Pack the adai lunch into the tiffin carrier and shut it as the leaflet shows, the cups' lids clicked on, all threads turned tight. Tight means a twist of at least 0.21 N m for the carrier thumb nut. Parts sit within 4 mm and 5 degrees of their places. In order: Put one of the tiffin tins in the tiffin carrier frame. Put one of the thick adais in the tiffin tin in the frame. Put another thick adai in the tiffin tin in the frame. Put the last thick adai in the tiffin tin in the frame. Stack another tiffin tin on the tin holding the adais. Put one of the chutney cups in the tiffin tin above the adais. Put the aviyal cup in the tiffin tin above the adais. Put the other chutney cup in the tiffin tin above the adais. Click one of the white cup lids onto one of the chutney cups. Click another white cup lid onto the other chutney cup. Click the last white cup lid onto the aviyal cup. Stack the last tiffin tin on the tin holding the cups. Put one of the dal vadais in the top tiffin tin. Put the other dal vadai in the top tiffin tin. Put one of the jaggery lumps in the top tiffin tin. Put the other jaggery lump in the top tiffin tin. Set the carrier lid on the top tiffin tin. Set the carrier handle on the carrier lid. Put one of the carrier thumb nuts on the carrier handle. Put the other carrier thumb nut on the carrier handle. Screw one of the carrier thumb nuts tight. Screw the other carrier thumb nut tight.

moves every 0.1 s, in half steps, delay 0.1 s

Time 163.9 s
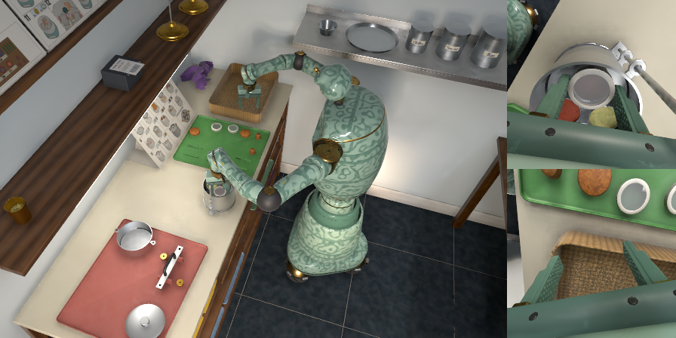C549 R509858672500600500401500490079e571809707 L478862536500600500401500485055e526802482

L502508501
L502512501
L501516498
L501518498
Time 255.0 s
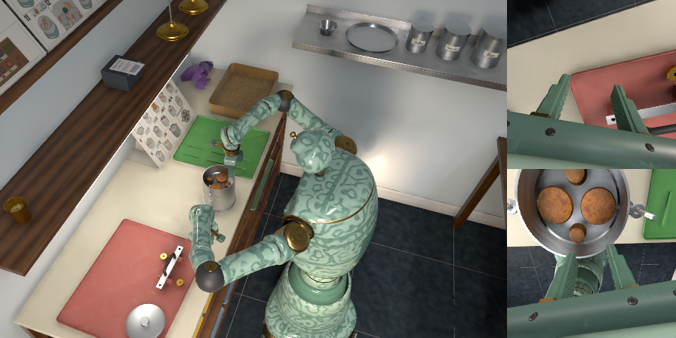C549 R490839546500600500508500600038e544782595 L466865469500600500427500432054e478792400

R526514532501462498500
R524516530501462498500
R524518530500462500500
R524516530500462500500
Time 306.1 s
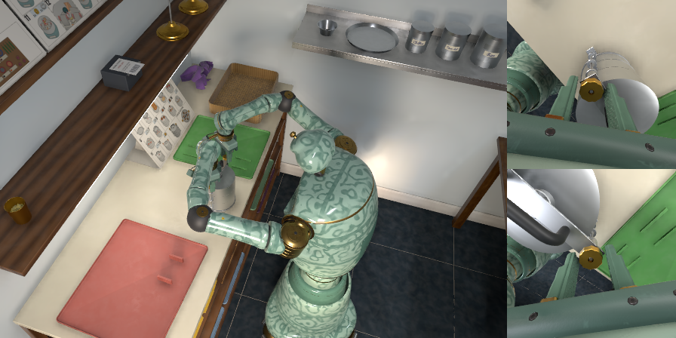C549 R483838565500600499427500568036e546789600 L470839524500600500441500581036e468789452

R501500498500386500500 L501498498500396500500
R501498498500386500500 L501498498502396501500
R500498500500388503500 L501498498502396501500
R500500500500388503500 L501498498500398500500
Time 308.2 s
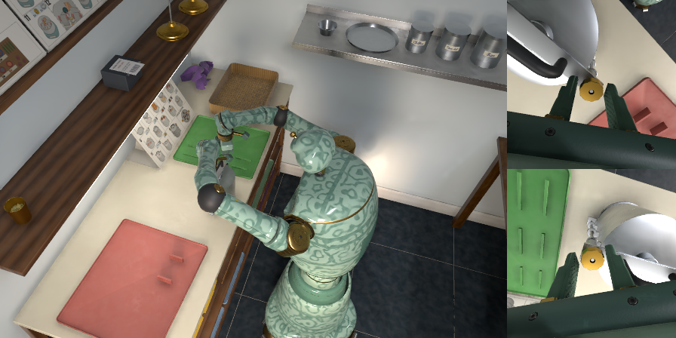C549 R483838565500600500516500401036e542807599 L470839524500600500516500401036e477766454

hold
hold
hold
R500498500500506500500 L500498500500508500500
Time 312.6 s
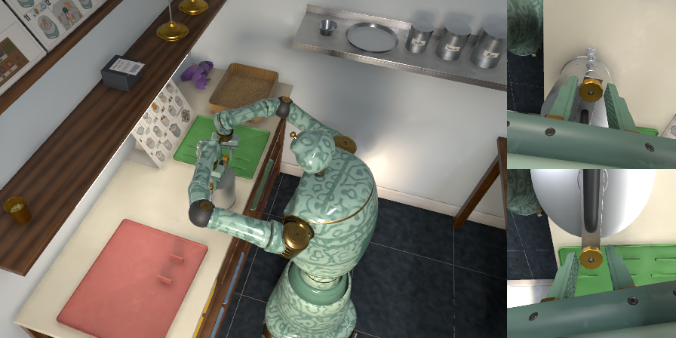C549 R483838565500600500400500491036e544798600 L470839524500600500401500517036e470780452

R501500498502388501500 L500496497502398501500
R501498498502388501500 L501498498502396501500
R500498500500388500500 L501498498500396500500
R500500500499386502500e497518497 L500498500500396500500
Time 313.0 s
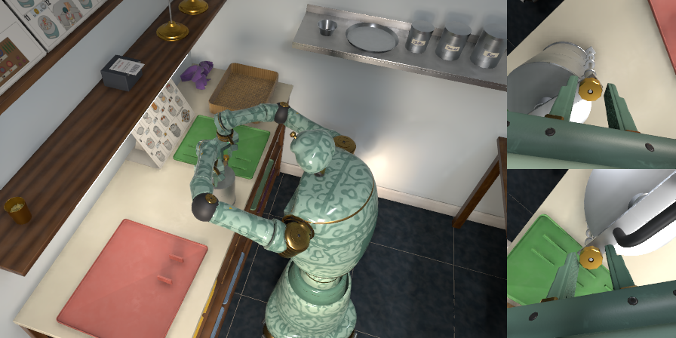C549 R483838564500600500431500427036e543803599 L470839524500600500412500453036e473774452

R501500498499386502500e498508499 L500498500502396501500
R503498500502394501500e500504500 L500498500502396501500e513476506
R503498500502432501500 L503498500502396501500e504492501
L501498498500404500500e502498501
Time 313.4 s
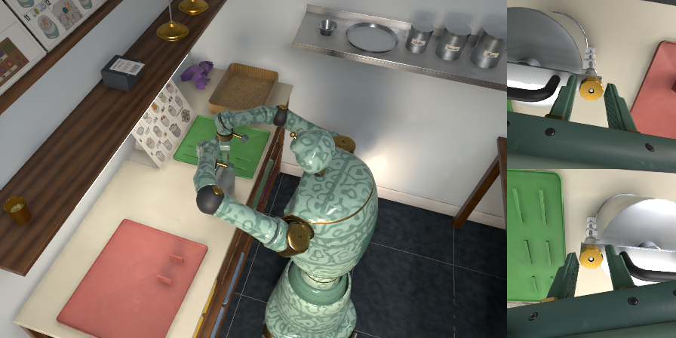C549 R483838565500600500513500401036e542807599 L470838524500600500479500402036e476767454

L501498498500438500500
hold
hold
hold
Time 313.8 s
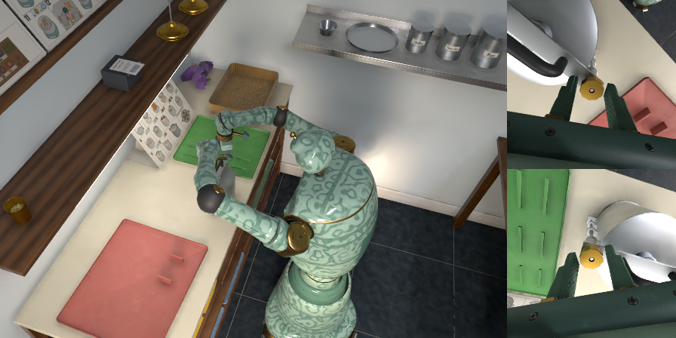C549 R483838565500600500517500401036e542807599 L470838524500600500516500401036e477767454

L500500500
hold
R501500498500500500464 L501498498500500500464
L501498498
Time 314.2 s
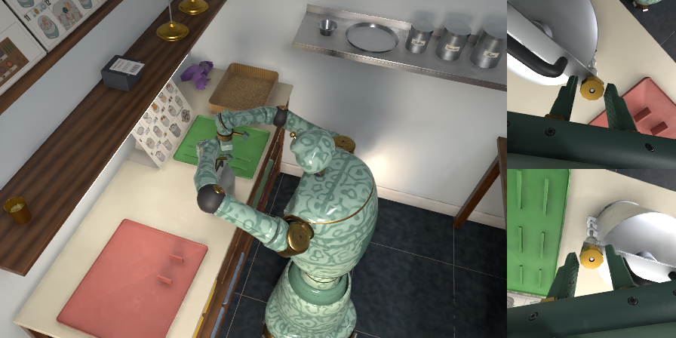C549 R483838565500600500517500401036e542807599 L470838524500600500515500401036e477767454

hold
hold
R500498500500524500500 L503500500500522500500
R501498498500568500500 L503500500500564500500
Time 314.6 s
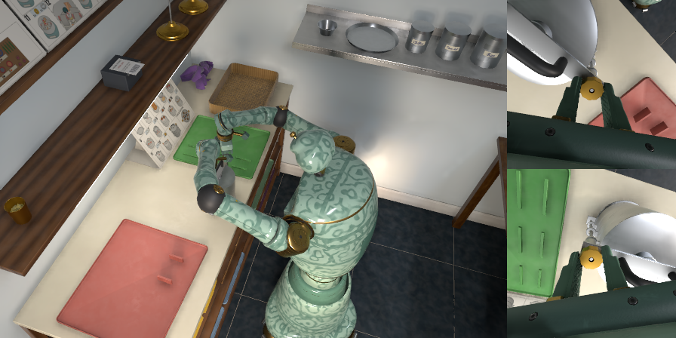C549 R483838565500600500515500401027e542807599 L470838524500600500514500401027e477767454

R501500498500602500500 L503500500500594500500
R501500498500612497500 L503500500498604499500
R501500498500614497500 L503500500498606499500
R501500498501612498500 L501500498498604499500
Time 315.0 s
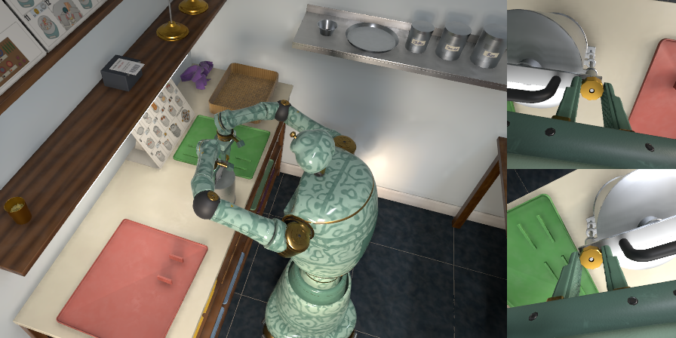C549 R483838565500600500437500422027e544798600 L470838524500600500442500419027e472775452

R501500498501614498500 L501500498498606499500
R501500498501614498500 L503500497498604499500
R501500498501612498500 L503500497498604499500
R501500498501612498500 L501500498498604499500
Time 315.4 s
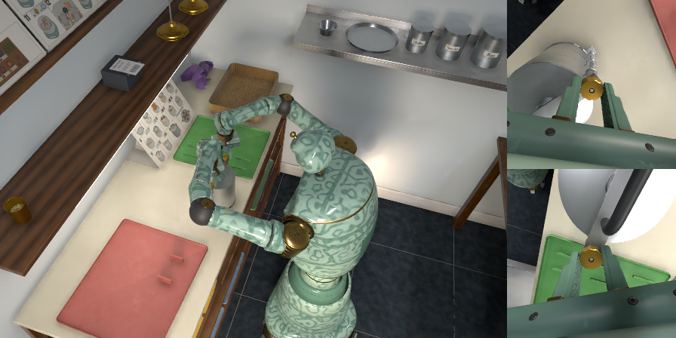C549 R483838565500600500401500484027e545791600 L470838525500600500404500473027e470781452

R501500498501612498500 L500500497498604499500
R501500498500612497500 L500500497498604499500
R501500498500614497500 L500500497498604499500
R501500498500614497500 L500500497498604499500
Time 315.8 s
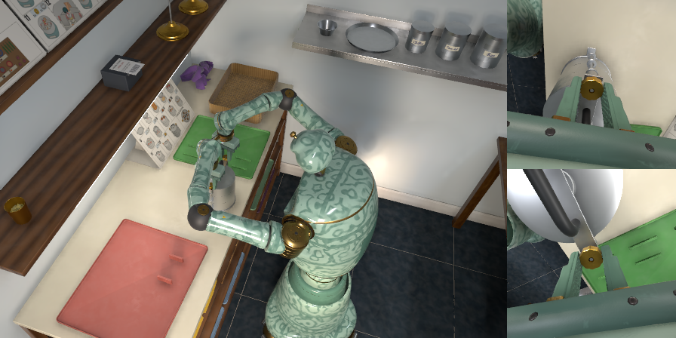C549 R483838565500600500428500570027e547781598 L470838524500600500417500555027e467791452

R501500498501614498500 L500500497498604499500
R501500498501612498500 L498502499498604499500
R501500498501614498500 L498502499498604499500
R500500500501614498500 L498502499498604499500
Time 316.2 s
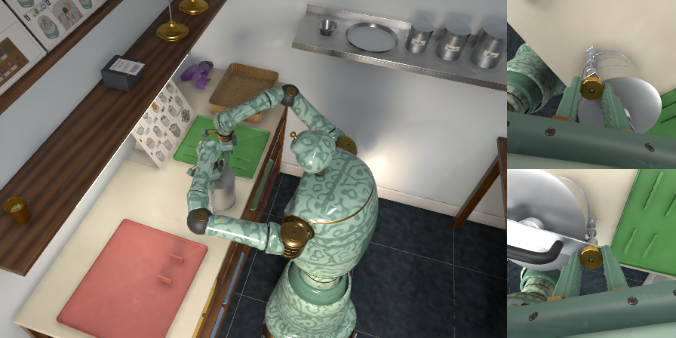C549 R483838565500600500493500600027e548775595 L470838524500600500469500595027e467797453

R500500500501612498500e500480487 L498502499500604500500e500544510
R500500500501614498500e498496496 L500502500500604500500
R500500500500588500500e499502502 L499502502500604500500e501524508
R500500500500544500500 L499502502498604499500e500506503
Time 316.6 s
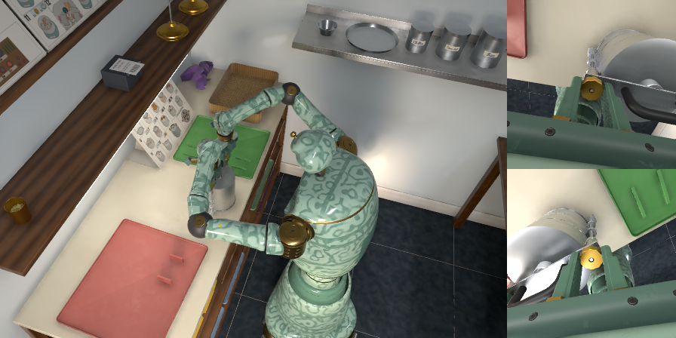C549 R483838564500600500572500569027e548771593 L470838524500600500552500586027e466806455

R500500500500512500510 L499502502498582499510e500498500
L500500503500542500509
L502500501
hold
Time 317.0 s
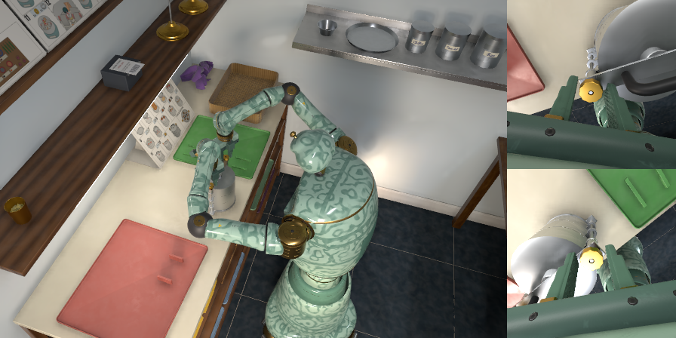C549 R483838565500600500576500565037e548771593 L470838524500600500580500560036e466805455

R501498498500474500500 L501498498500476500500
R501498498500430500500 L501498498500436500500
R500498500499400502500 L500498500500406500500
R501498498499390502500 L500498500502396501500
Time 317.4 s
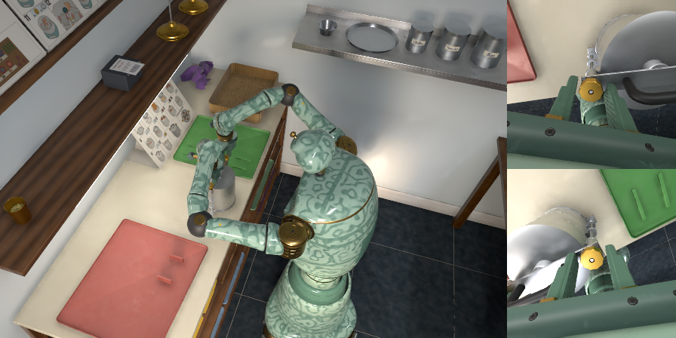C549 R483838565500600500551500586037e548773594 L470838524500600500558500581036e466803455

R503500500502386501500 L500498500502394501500
R501500498502386501500 L501498498502396501500
R500500500500386500500 L501498498500398500500
R500498500499388502500 L501498498500398500500
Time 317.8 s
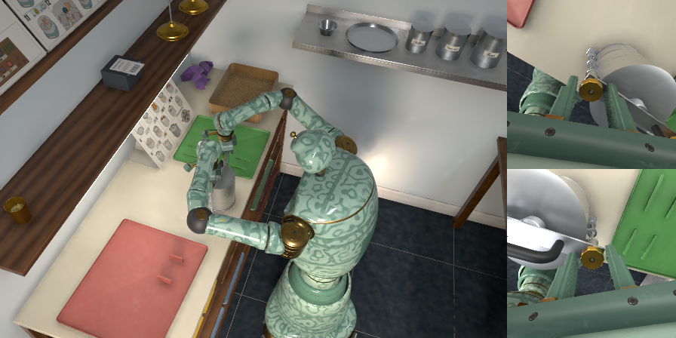C549 R483838564500600500470500595037e547782598 L470838524500600500485500599036e467795453

R500498500499388502500 L500498500500396500500
R501500498500388500500 L500498500502396501500
R501500498500388500500 L501498498502398501500
R501500498502386501500 L501498498500396500500
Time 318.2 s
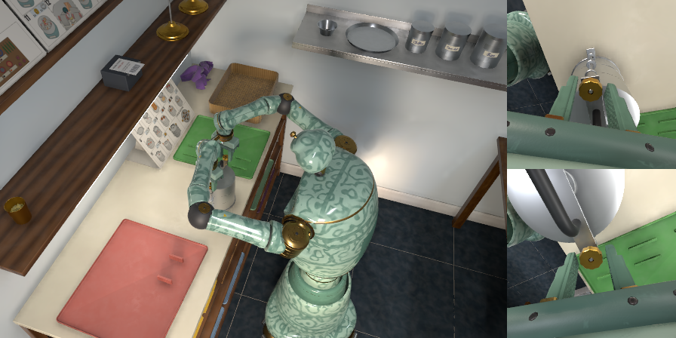C549 R483838564501600500409501542037e545790600 L470839524500600500421500561036e468786452

R502498501500386503500 L503498500500396500500
R502498501499388502500 L502498501502396501500
R500500500500388500500 L500498500502396501500
R500500497502388501500 L500498497500396500500
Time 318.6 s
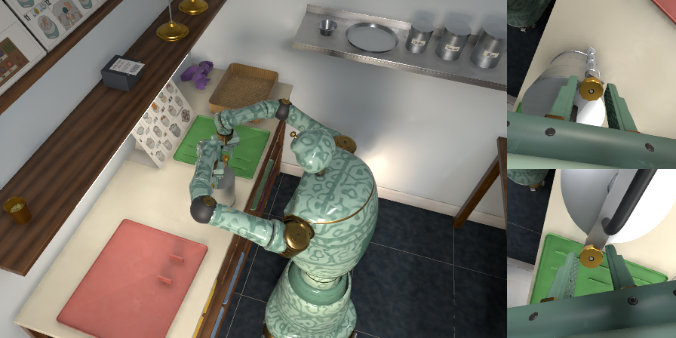C549 R483838565500600499408500461037e544798600 L470839524500600500401500489036e471778452

R501500498500386503500 L501498498500396500500
R503498500499386502500 L501498498502398501500
R503500500500386500500e495514496 L501498498502396501500
R501500498502388501500e498504499 L501498498502396501500e516472506
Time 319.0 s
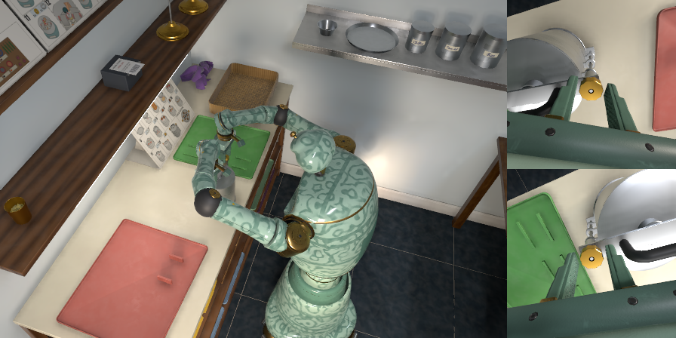C549 R483838565500600499467499405037e542806599 L470839524500600500436500423036e475771453

R500498500502414501500e500500500 L500498500500398500500e507490504
R500498500500456500500 L502498501501398498500e502498501
L500498500502418501500e500500500
L501498498502458501500
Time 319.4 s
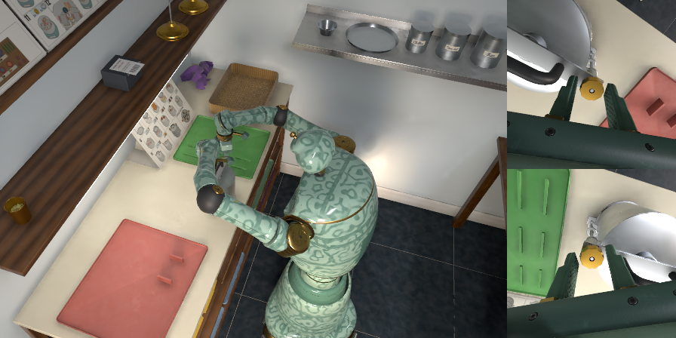C549 R483838565500600500517500402037e542806599 L470838524500600500505500400036e477767454

hold
hold
hold
R503500500500500500463 L500500500500502500464
hold
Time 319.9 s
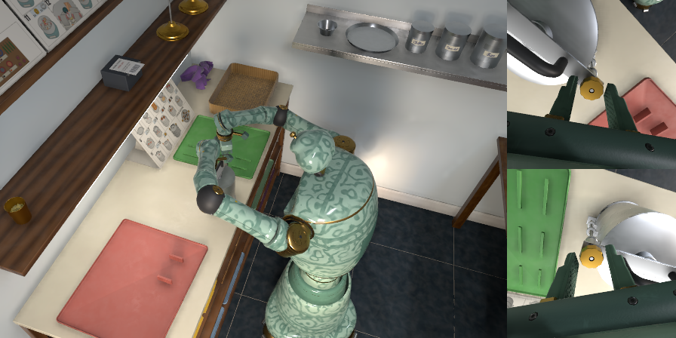C549 R483838565500600500517500401037e542806599 L470838524500600500516500401036e477767454

hold
hold
R500498500500526500500 L503498500500522500500
R500498500500570500500 L503498500500562500500
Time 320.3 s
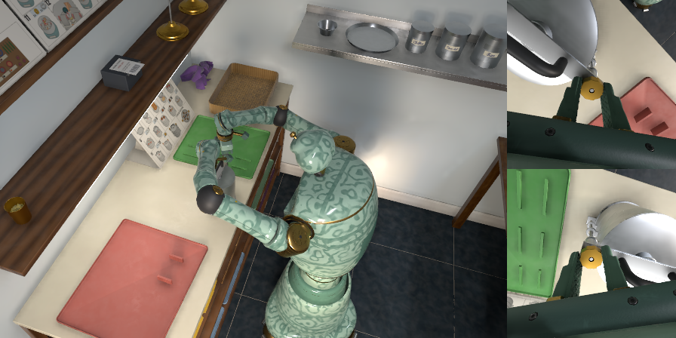C549 R483838564500600500517500401027e542806599 L470839524500600500515500401026e477767454

R501498498500602500500 L503498500498594499500
R501500498500612500500 L503498500498604499500
R501500498501614498500 L503500500498604499500
R501500498501614498500 L503500500498606499500
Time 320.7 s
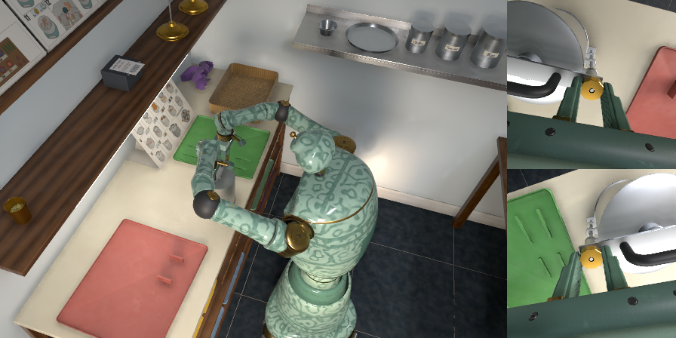C549 R483838565500600500455500411027e544800600 L470838524500600500459500409026e473774453

R501500498501612498500 L504500498498606499500
R501500498501612498500 L503500497498604499500
R501500498500614500500 L503500497498604499500
R501500498500614500500 L503500497498604499500
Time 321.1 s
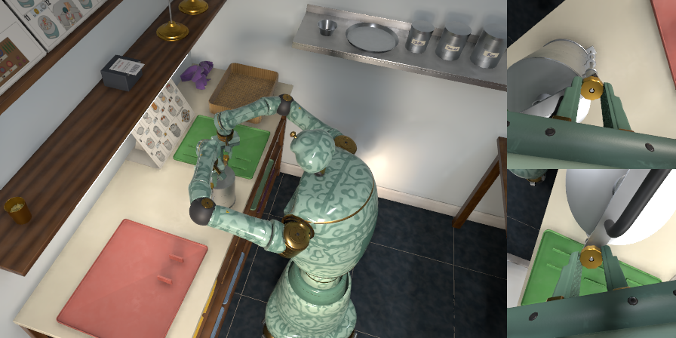C549 R483838565500600500401500484027e546789600 L470838525500600500404500473026e469784452

R501500498500614497500 L501500498498604499500
R501500498500614497500 L500500497498604499500
R501500498501612498500 L500500497498604499500
R500500497501612498500 L500500497498604499500
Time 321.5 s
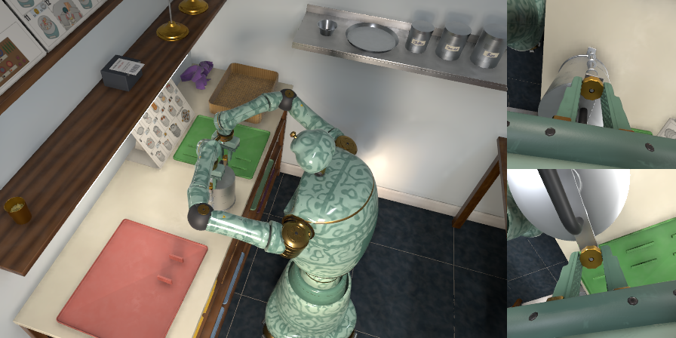C549 R483838565500600500422500563027e547781598 L470838524500600500412500547026e467792452

R500500497501612498500 L500500497498604499500
R501500498501614498500 L500500497500604500500
R501500498500614500500 L498500499500604500500
R500500500500614500500e504474485 L500500500498604499500e500542510
